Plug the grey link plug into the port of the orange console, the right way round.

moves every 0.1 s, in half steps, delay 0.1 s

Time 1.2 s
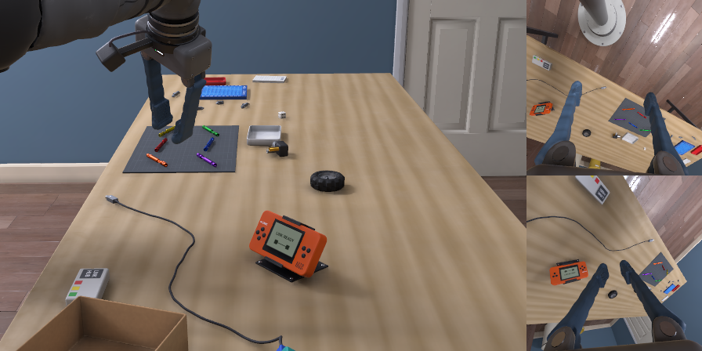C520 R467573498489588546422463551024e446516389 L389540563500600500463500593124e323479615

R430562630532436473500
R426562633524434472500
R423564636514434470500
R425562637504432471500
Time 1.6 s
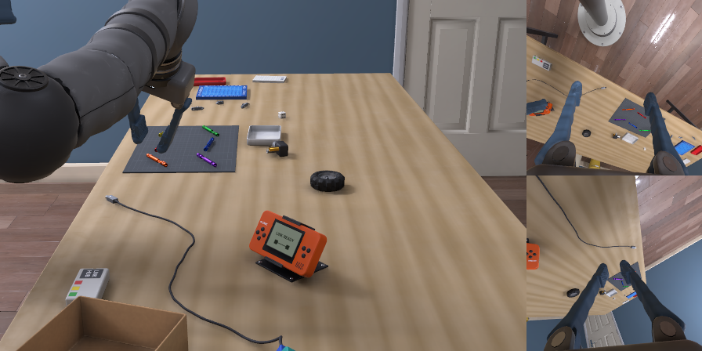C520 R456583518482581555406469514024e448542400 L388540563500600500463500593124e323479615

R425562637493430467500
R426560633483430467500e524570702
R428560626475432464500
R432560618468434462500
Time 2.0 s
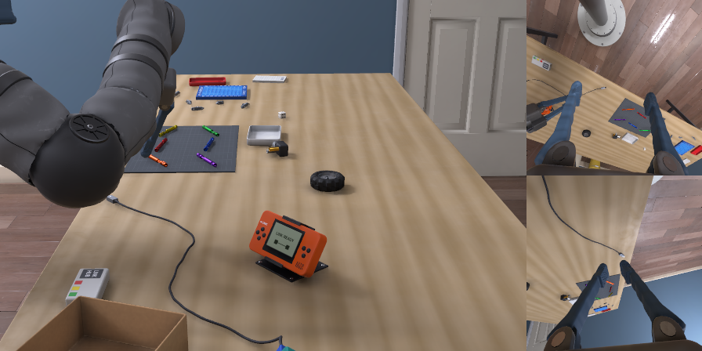C520 R444593540476587544404485477024e452560427 L389540563500600500463500593124e323479614

R437558608464438460500
R444556597461444460500
R452556583462450461500
R460554568466458463500e466486655
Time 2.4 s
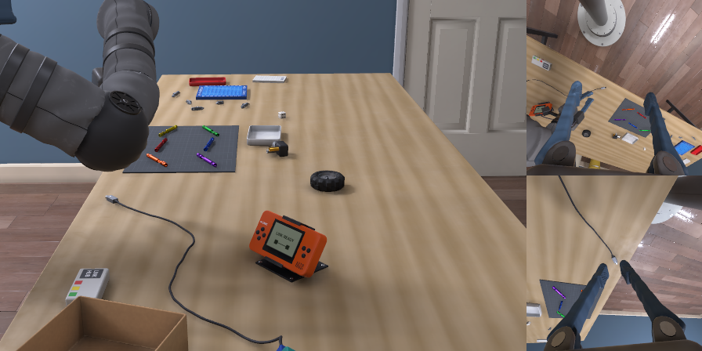C520 R434602557484597519415496448024e453561460 L389540563500600500463500593124e323479614

R472554550471468469500e460496617
R482554531479478478500
R492546515486488486500
R497536505 L500500500
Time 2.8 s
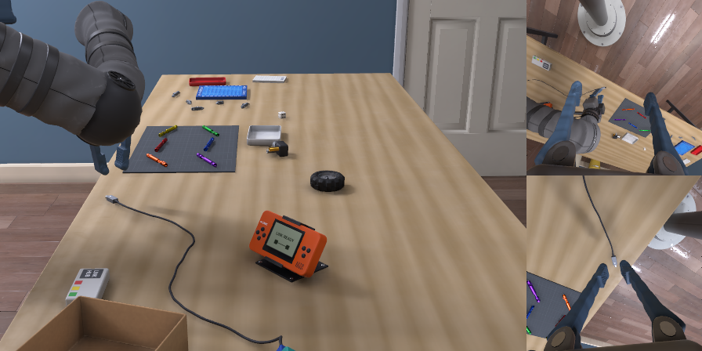C520 R429611564498600502425500434024e448560482 L388540563500600500463500593124e323479614

hold
R498510501
hold
hold
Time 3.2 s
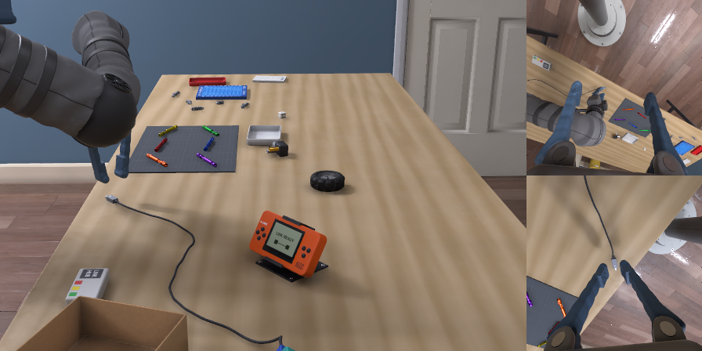C520 R429615565500600499426500433024e446561484 L388540563500600500463500593124e323479615

hold
R502516499500500500496
R500534497
R502552496500498500500
R500562497
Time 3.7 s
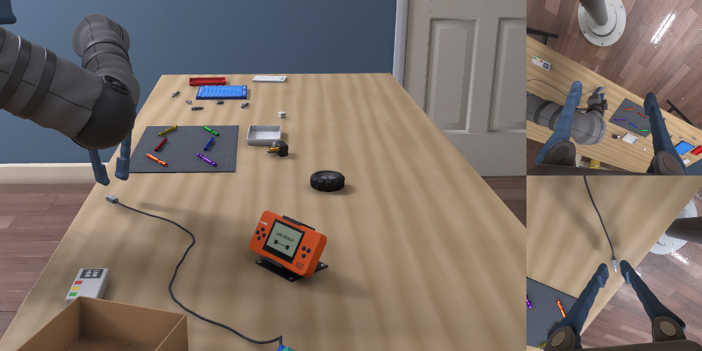C520 R429617565500600499426500433024e445562484 L388540563500600500463500593124e323479615

R500556497
R500542500
R500526500
hold
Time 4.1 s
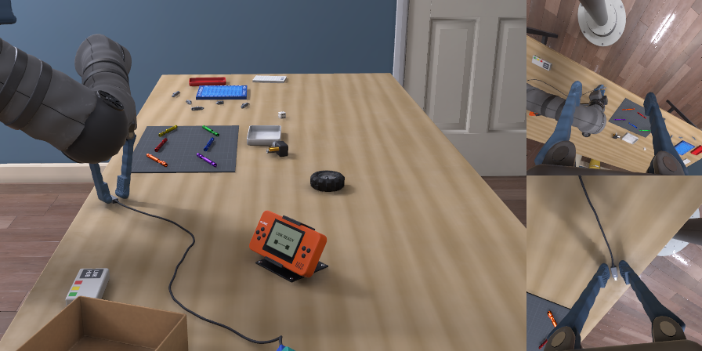C520 R429625564500600499427499432020e442567483 L388540563500600500463500593124e323479615

hold
hold
hold
R500506500500500500490
R500506500500500500490
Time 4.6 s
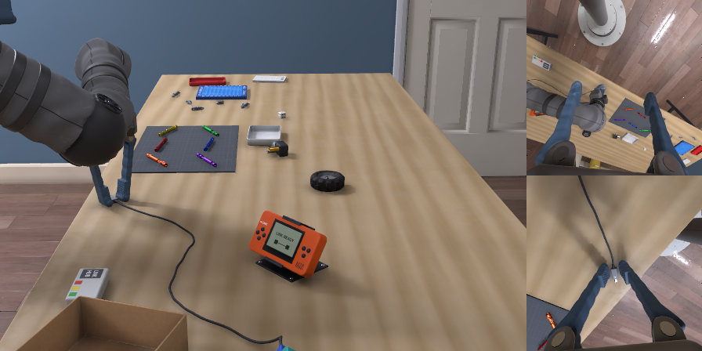C520 R429626565500600500427500432020e442567482 L388540563500600500463500593124e323479615

R500506500500500500490
R500504500500500500487
hold
hold
hold
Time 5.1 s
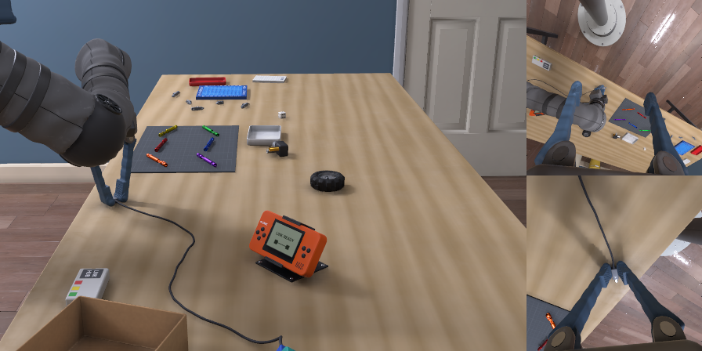C520 R429627565500600500427500432011e442567482 L388540563500600500463500593124e323479615

hold
hold
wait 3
R499490498502504499500
R503474497503510497500
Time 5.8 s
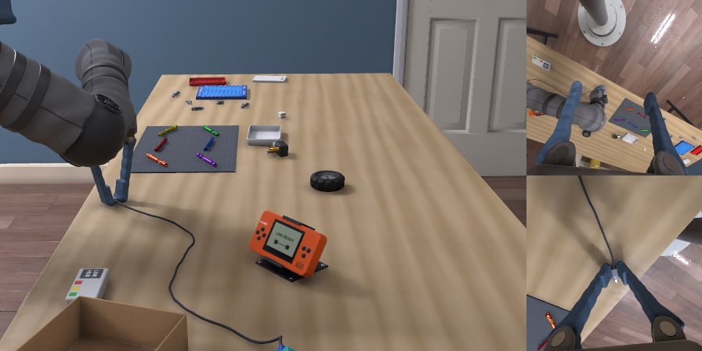C520 R429627565500600500427500432010e442567482 L388540563500600500463500593124e323479615

R509454495508532494500e517488486
R518442490512554490500
R527440482518570487500
R536442477521578488500
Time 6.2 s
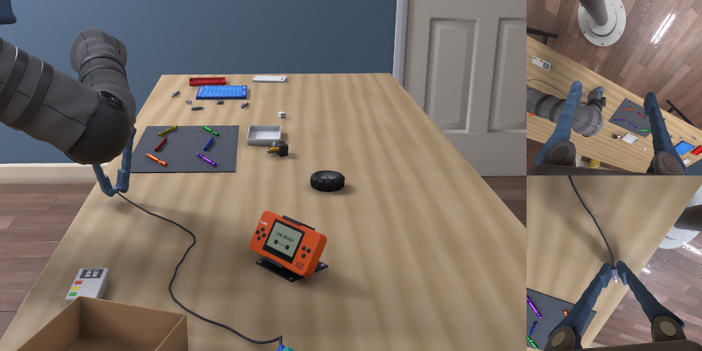C520 R431620564504600504416506447010e444566480 L388540563500600500463500593124e323479615

R544448471524580488500
R549456469525580489500
R553464463528580492500e522496437
R557472462530580493500
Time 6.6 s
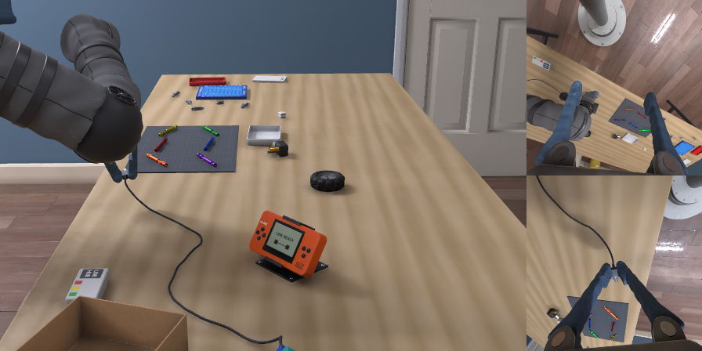C520 R438612559515598513402517489010e449563473 L388540563500600500463500593124e323479615

R559478461533578496500
R560484460536578496500
R560488460538576499500
R562492458540576500500
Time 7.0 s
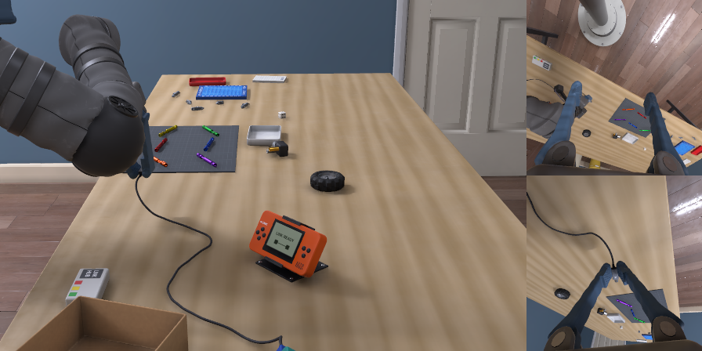C520 R447608553525594522407517534010e452563461 L388540563500600500463500593124e323479615

R563494460541574502500
R562498458542572504500
R562500458545572504500
R563502457546570505500
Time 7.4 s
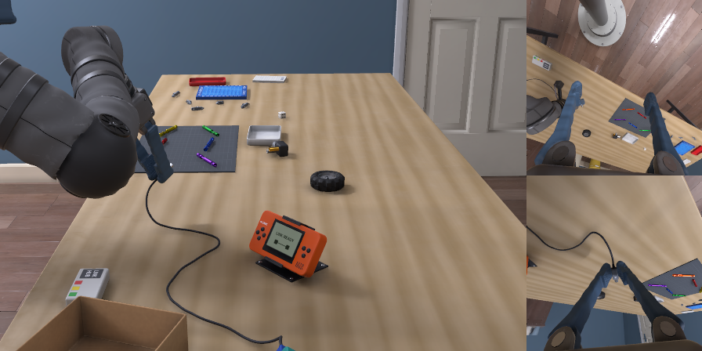C520 R457608547535589530429503570010e451565448 L388540563500600500463500593124e323479615

R562502458551568507500
R562504458552566509500
R562506458553566510500
R562508458554564512500
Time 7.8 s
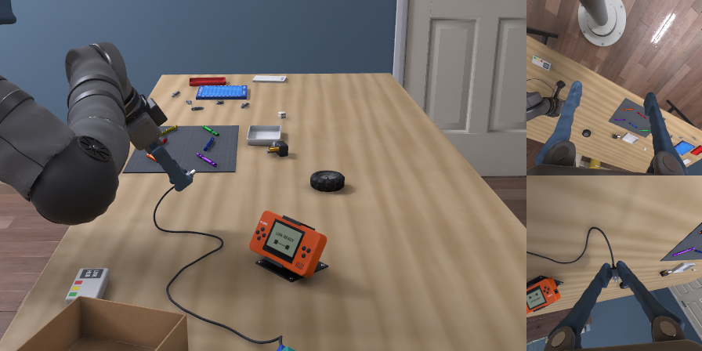C520 R467608540544581538461479589010e448568435 L388540563500600500463500593124e323479615

R560510457557562515500
R560510457560560515500
R559512455561558516500
R558514457561556516500
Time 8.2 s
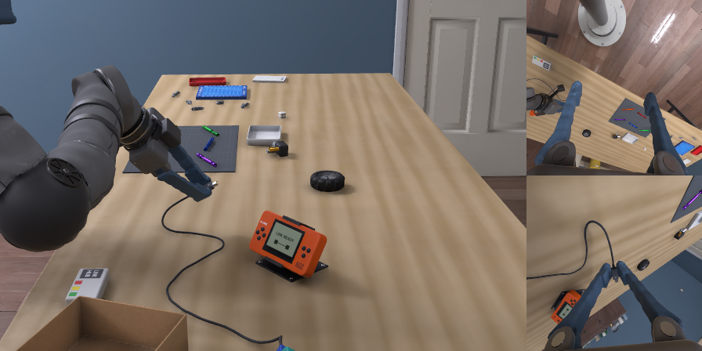C520 R476610534552572546495449586010e443570422 L388540563500600500463500593124e323479615

R556516455562554518500
R555518456564552519500
R553518455565550521500e415546449
R552520453563546522500e392566463
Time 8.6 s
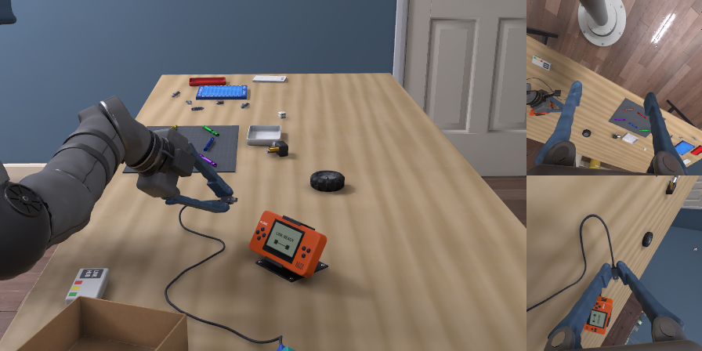C520 R485612527559562552524425561010e435573411 L388540563500600500463500593124e323479615

R548518451547534515500e407554471
R542516451528520508500
R531510463
R521506475
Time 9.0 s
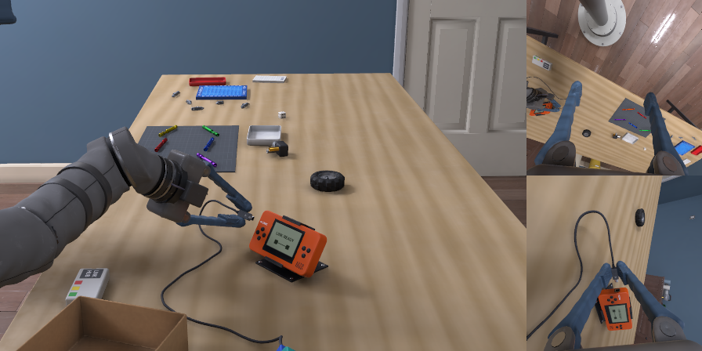C520 R493615520564554556540416535010e422580406 L389540563500600500463500593124e323479615

hold
hold
hold
hold
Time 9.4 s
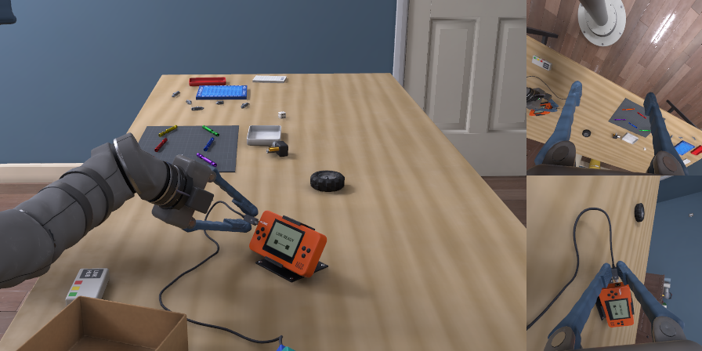C520 R495615517564553556540415535010e421579404 L388540563500600500463500593124e323479615

hold
R503498497500502500500
R505498493
R505498493
R505498493
hold
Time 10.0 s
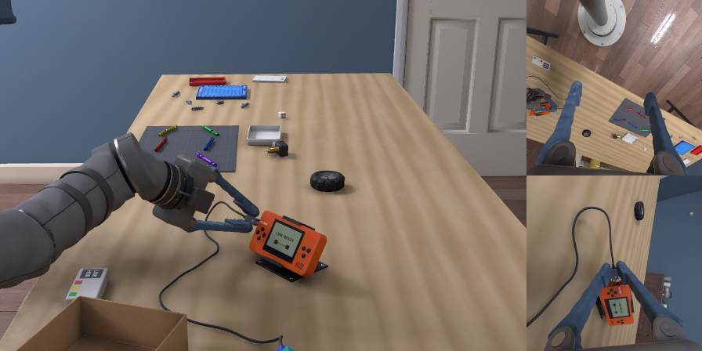C520 R495615517564553555541415534010e421579404 L388540563500600500463500593124e323479615

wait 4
R502500499
hold
R505500496
R506500495
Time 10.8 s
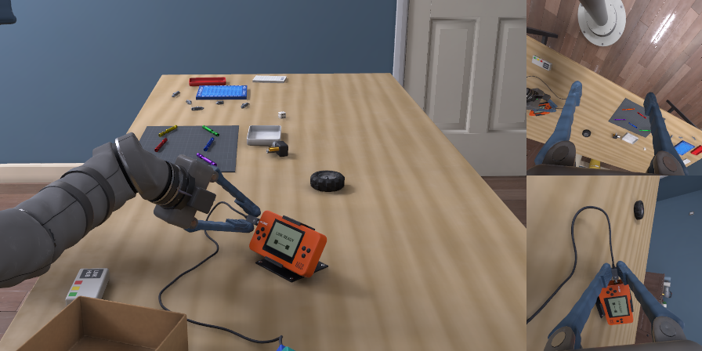C520 R496615516564553555541415534010e422579403 L388540563500600500463500593124e323479615

hold
hold
hold
R508500494
R511500488
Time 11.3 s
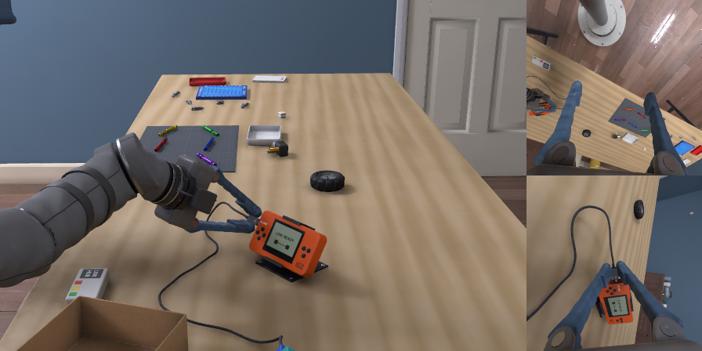C520 R496615516564553555541415534010e422578403 L388540563500600500463500593124e323479615

R516500484499500498500
R517500483
R517500483
R517500483
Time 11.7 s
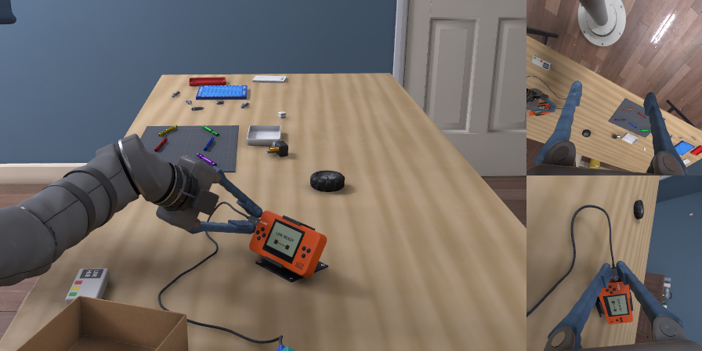C520 R497615515564553556540415534010e422577402 L388540563500600500463500593124e323479615

hold
L500500500
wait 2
R509500492
R503500497
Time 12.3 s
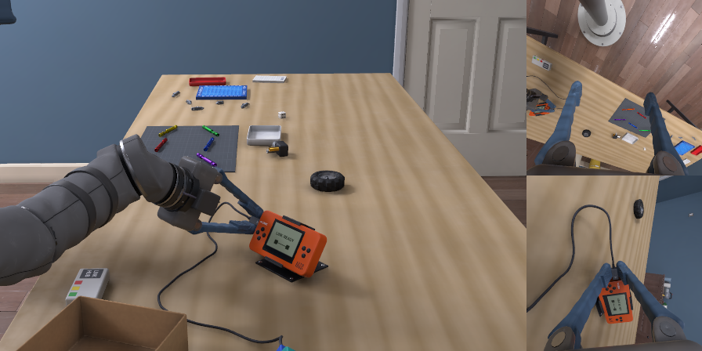C520 R497615515564553556540415534010e422577401 L388540563500600500463500593124e323479615

R501500502
R500500503
hold
R500500500 L500500500
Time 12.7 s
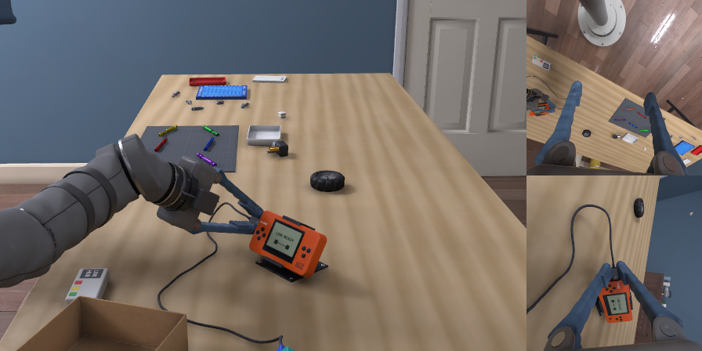C520 R497615515565553555540415535010e422578402 L388540563500600500463500593124e323479615

hold
hold
R498500501500500500518
hold
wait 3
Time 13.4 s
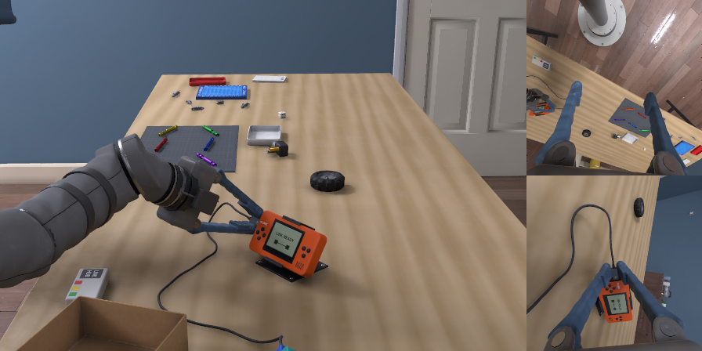C520 R497615515565553555540415535016e422578402 L388540563500600500463500593124e323479615

hold
R493496495
R483486489e480506488
R464464476e468502475
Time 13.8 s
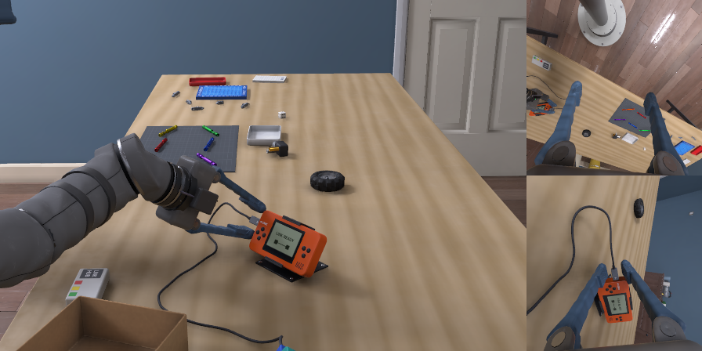C520 R496614515565553555540415535029e422578402 L388540563500600500463500593124e323479615

R443436467e461494460
R431412462e454496458
R428394464e462492461
R436390471e478488471
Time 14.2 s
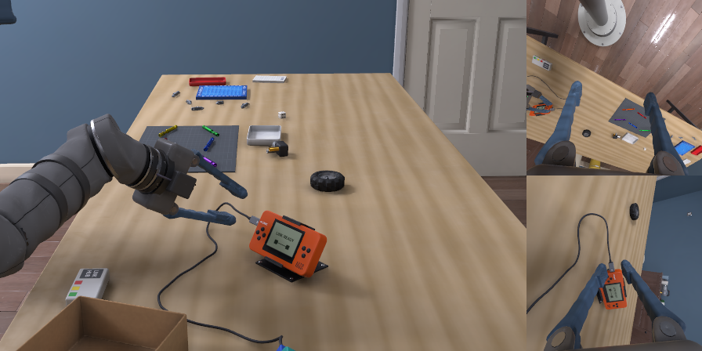C520 R488605510565553555540415534029e416578397 L389540563500600500463500593124e323479615

R448398481e493490482
R464422488e496500495
R478454495
hold
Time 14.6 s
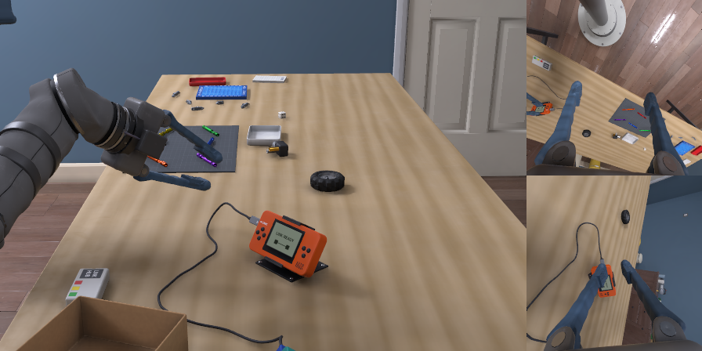C520 R480590506565553555540415535029e413576393 L388540563500600500463500593124e323479615

R497494500
hold
hold
hold
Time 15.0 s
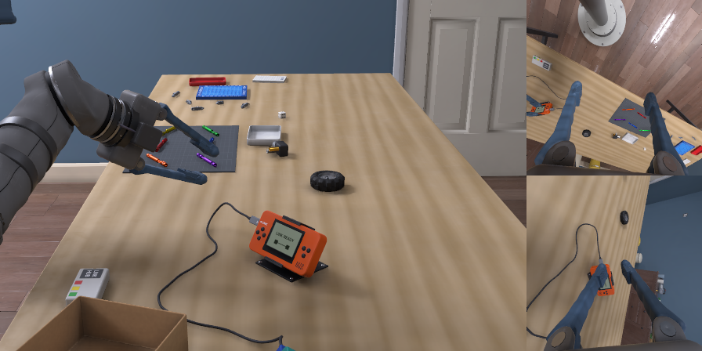C520 R479588506565553555540415535029e413577394 L388540563500600500463500593124e323479615

hold
hold
hold
hold
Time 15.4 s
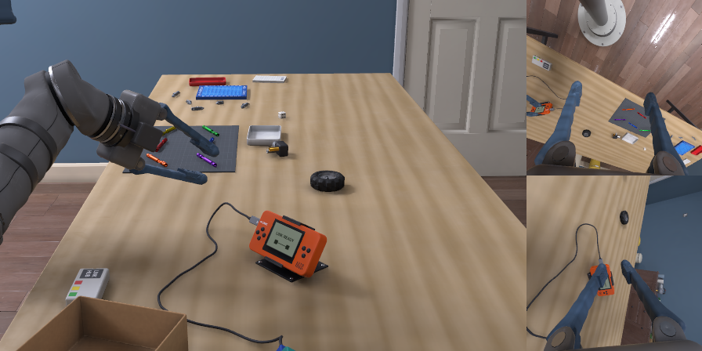C520 R479588506565553555540415535029e413577394 L388540563500600500463500593124e323479615

hold
hold
hold
hold
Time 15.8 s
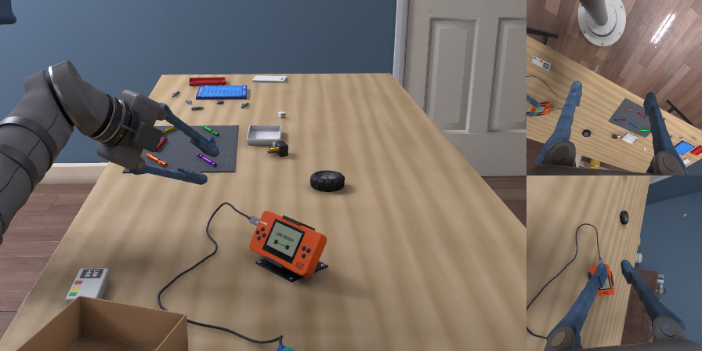C520 R479588506565553555540415535029e413577394 L388540563500600500463500593124e323479615

done
